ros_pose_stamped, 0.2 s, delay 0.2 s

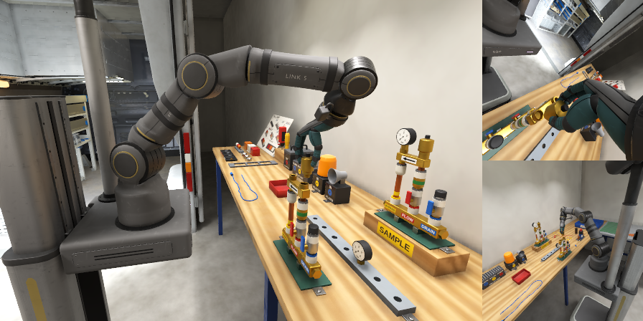R 468 -103 284, 1 0 -100, -27 96 -1, 25, tips 13 20 104, 20 58 105, 6 58 105. Base. Camera 188 -637 447, 20 94 -27, 98 -21 -1
pose: {position: {x: 0.4684, y: -0.1026, z: 0.2842}, orientation: {x: -0.137, y: 0.991, z: -0.002, w: 0.003}}
gripper: {position: 0.0253}
thumb: {thumb_x: 0.0130, thumb_y: 0.0199, thumb_z: 0.1041}
index: {index_x: 0.0196, index_y: 0.0577, index_z: 0.1048}
middle: {middle_x: 0.0056, middle_y: 0.0577, middle_z: 0.1047}
base: {forward: 0.0000, left: 0.0000, turn_left: 0.000}

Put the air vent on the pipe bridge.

pose: {position: {x: 0.4586, y: -0.1061, z: 0.2806}, orientation: {x: -0.145, y: 0.989, z: -0.004, w: 0.001}}
gripper: {position: 0.0103}
thumb: {thumb_x: 0.0139, thumb_y: 0.0344, thumb_z: 0.1002}
index: {index_x: 0.0187, index_y: 0.0509, index_z: 0.1030}
middle: {middle_x: 0.0055, middle_y: 0.0509, middle_z: 0.1022}
base: {forward: 0.0000, left: -0.0001, turn_left: 0.000}
